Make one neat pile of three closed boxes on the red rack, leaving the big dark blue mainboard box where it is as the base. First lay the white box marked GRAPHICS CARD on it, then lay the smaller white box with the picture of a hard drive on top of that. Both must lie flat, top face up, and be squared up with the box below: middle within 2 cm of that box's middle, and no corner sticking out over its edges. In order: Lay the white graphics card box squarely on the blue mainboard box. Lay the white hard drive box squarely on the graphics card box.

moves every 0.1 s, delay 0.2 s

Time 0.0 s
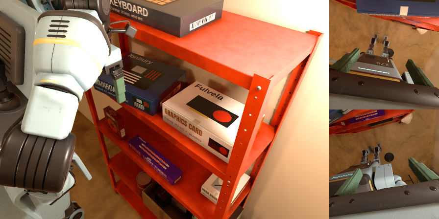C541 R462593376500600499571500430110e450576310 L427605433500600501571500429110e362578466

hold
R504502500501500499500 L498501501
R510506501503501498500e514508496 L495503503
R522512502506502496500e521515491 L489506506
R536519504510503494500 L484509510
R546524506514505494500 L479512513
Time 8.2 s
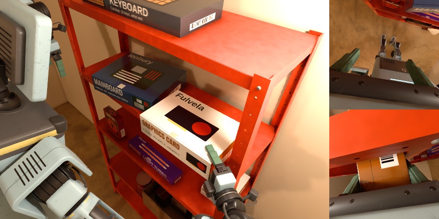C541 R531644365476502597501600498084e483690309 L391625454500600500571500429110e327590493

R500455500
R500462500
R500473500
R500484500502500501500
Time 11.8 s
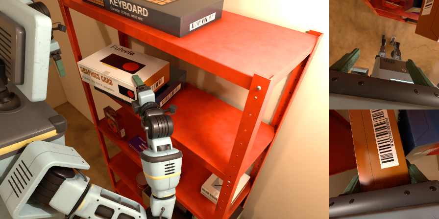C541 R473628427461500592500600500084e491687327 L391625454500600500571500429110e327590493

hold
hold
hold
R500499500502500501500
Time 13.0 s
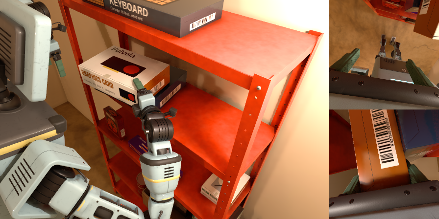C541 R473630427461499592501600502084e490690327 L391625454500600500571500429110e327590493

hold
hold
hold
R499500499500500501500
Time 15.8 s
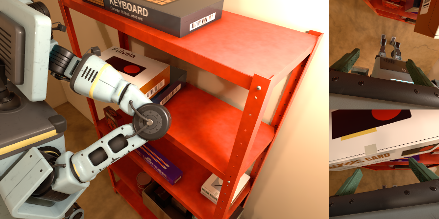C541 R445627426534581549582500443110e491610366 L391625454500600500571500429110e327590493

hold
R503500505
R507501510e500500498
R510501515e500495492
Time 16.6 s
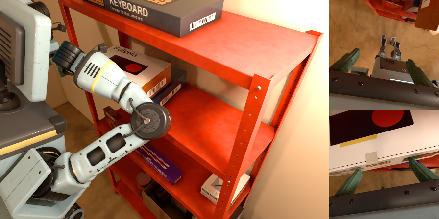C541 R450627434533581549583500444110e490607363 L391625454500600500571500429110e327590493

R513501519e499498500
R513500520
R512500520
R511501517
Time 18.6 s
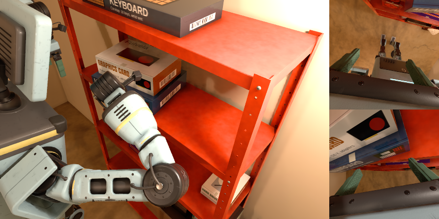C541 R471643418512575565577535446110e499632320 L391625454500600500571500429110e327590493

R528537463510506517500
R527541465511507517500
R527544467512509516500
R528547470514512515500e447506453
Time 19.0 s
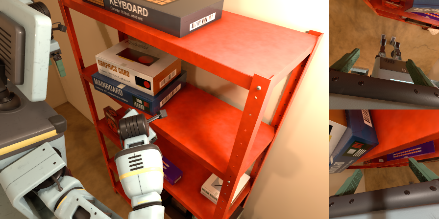C541 R483662400499564577558564449110e481644286 L391625454500600500571500429110e327590493

R529548474515514514500
R534548477514517513500
R540548480512521512500
R546545484510524511500
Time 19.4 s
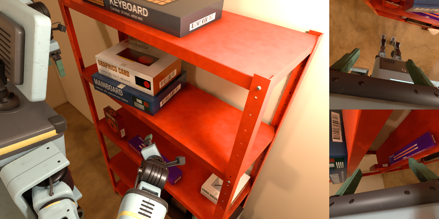C541 R495680390504548588534582454110e462646271 L391625454500600500571500429110e327590493

R551541488508526510500
R546532492505523508500
R535521496503517505500
R527514499502514504500
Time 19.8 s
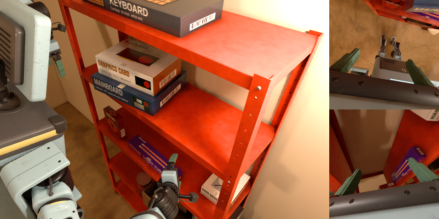C541 R515697384530539587505590457110e465648273 L391625454500600500571500429110e327590493

R528514500502515504500e521490516
R537519500502519505500
R547523500503523506500
R553526501503526506500
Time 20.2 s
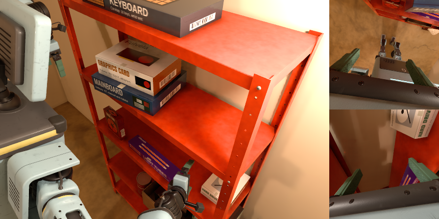C541 R531706383550539577487591462110e474644280 L391625454500600500571500429110e327591493

R554525504503525505500
R547521510503519504500
R540515516502512502500
R535511521501506501500e519516530
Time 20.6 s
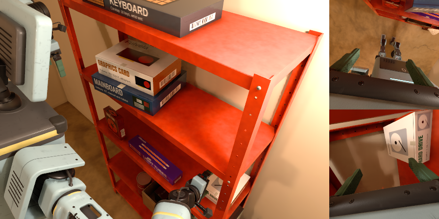C541 R550715385568541561471591472110e485653292 L391625454500600501571500429110e327590493

R530508524
R523505520
R514505513
R507500507
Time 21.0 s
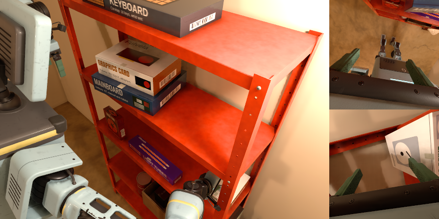C541 R564720393571541557468591474110e492659303 L391625454500600500571500429110e327590493

hold
hold
hold
R500503499
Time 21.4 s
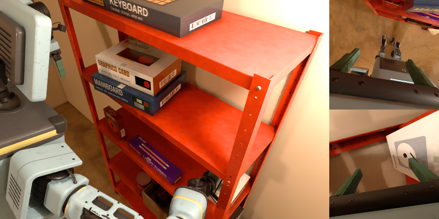C541 R565720395571541558468591474110e493660305 L391625454500600500571500429110e327590493

R499506498
R499509498
R499510498
R499510498
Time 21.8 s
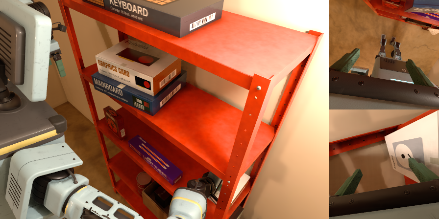C541 R565723394571541558469591474110e493661305 L391625454500600500571500429110e327590493

R499507498
R494507496
R488507494
R480507491
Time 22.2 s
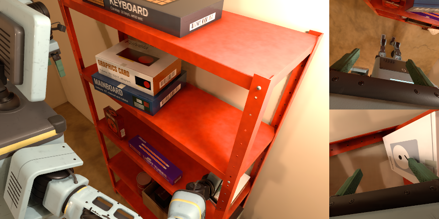C541 R564724393571540558470592475108e492662305 L391625454500600500571500429110e327590493

R477507490
R475507490
R476507490
R475507489
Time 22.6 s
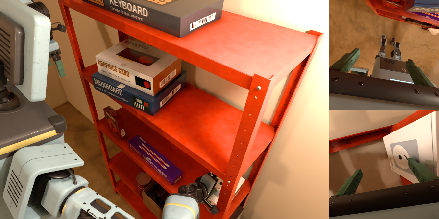C541 R554724389571540558470592475108e490660300 L391625454500600500571500429110e327590493

R476507489
R473507488
R473508487
R472508486
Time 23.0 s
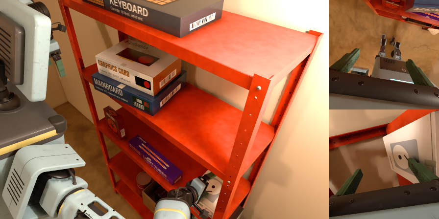C541 R545724385572539558470592475108e487657295 L391625454500600500571500429110e327590493

R474508486
R477508488
R483508490
R490508494
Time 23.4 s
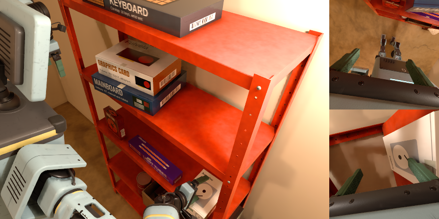C541 R534724380572539558470592475107e484654290 L391625454500600500571500429110e327590493

hold
hold
R498501498
R497494497
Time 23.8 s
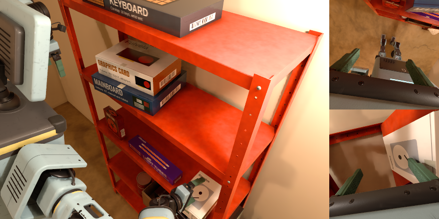C541 R533724379571539558470592475108e483653289 L391625454500600500571500429110e327590493

R495487495501501500500
R494482493503502497500
R487488485505505494500
R481496478507507490500
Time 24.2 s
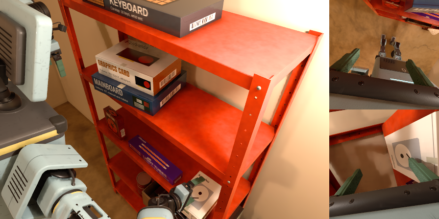C541 R530718376574536557471593478110e481650287 L391625454500600501571500429110e327590493

R477501473509508487500
R475505473511508486500
R478514477509507487500
R484525483507505489500
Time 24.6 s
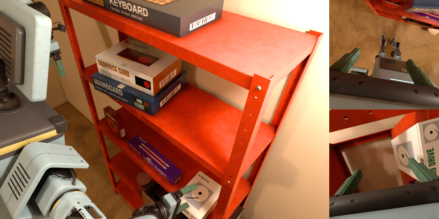C541 R522718366583517552485599491110e481652286 L391625454500600500571500429110e327590493

R491539490504502492500
R495549496503500495500e510542527
R497548499502499497500
R499540501501499498500
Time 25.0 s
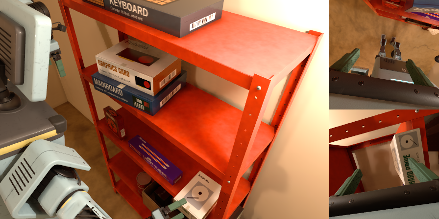C541 R517736361586502550498600500110e485668295 L391625454500600501571500429110e327590493

R501528504500500499500
R505515510
R510506519
R513501526
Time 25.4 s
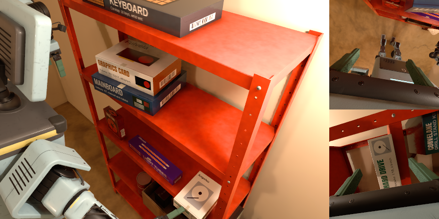C541 R517746363586499551500600500110e485678303 L391625454500600501571500429110e327590493

R511500524
R508500517
R504500509
hold
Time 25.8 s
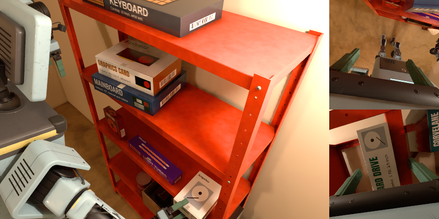C541 R522746373586500551500600500110e487681307 L391625454500600500571500429110e327590493

hold
hold
hold
hold
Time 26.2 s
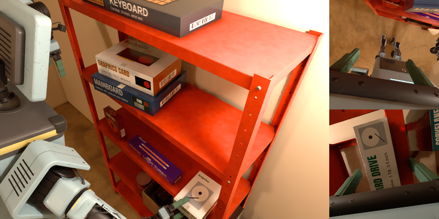C541 R522746374586500551500600500110e487681307 L391625454500600500571500429110e327590493

hold
hold
R500501499500500500460
R500501499500500500460
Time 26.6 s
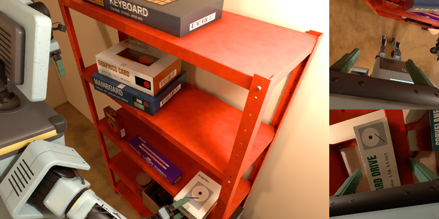C541 R522746374586500551500600500110e487681307 L391625454500600500571500429110e327590493

R500500500500500500460
R500500501500500500460
R500500500500500500460
R500500500500500500460
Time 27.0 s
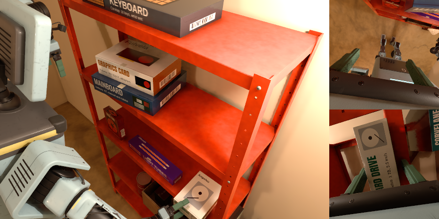C541 R522746374586499551501600501060e487681307 L391625454500600500571500429110e327590493

R500503500500499500490
R500503500500499500490
R500500500500500501490
R500495500
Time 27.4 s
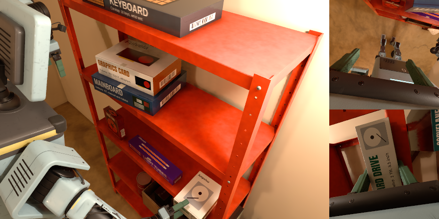C541 R522746374586499551501600500059e487681307 L391625454500600500571500429110e327590493

R500485500
R500472500
R500468500
R500475501
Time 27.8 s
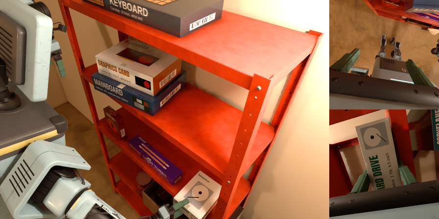C541 R522741373586503551497600499059e487676303 L391625454500600500571500429110e327590493

R500486500
R501493500
hold
hold
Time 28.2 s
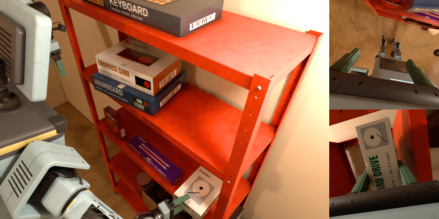C541 R522734373586502551498600499059e487672301 L391625454500600500571500429110e327590493

hold
R500498500501500497500
R499497500502499497500
R495494499502497497500
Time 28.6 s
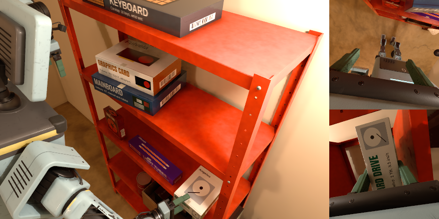C541 R523734373586502551499600499059e487672301 L391625454500600500571500429110e327590493

R490489498501493498500
R480480496501486498500
R471471494501480498500
R465464492501476498500
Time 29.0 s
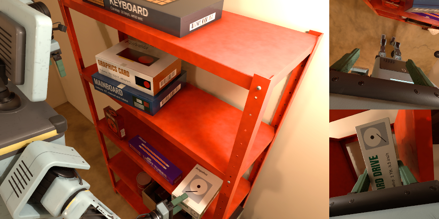C541 R516728373576501565499600499059e486667296 L391625454500600500571500429110e327590493

R461461491502474498500
R459459492502472498500
R459459492502472498500e474456474
R459458492502472498500
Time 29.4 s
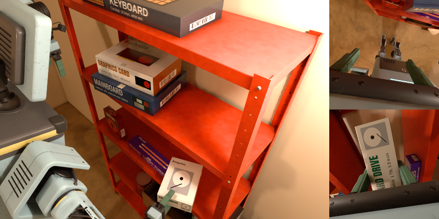C541 R501714370548501588500600499059e478647283 L391625454500600500571500429110e327590493

R460457492502473499500
R463455494502474499500
R465452497503474500500
R469450500503476500500
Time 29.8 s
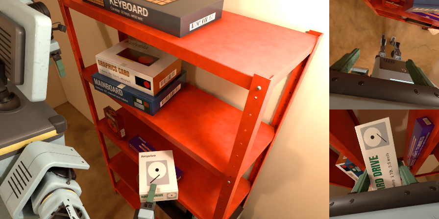C541 R483694366503502600501600498059e466629276 L391625454500600500571500429110e327590493

R474448502502479500500
R479446504502481501500
R484445506503483501500
R489444508503486501500
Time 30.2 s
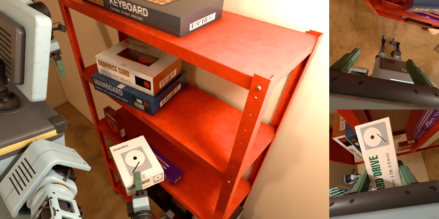C541 R473676367474503597502600497059e458613277 L391625454500600500571500429110e327590493

R493445510503488501500
R497446512503490501500
R500446513503492501500
R502446513502493501500
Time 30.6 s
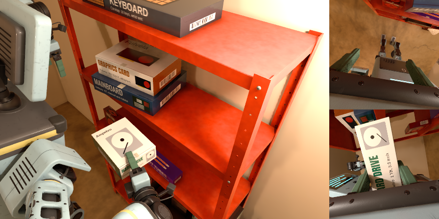C541 R469653371455502589502600498059e452603280 L391625454500600500571500429110e327590493

R504447514502493501500
R506449517503494501500
R508450519503494501500
R511452523502495501500
